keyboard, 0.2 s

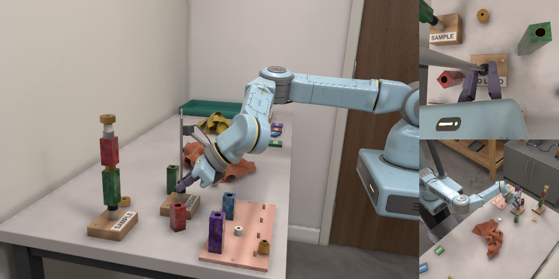R -53 333 750, -76 65 6, 9 1 100, 19. Base. Camera 399, 1 29 96, 100 -3 0

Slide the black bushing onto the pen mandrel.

> z11
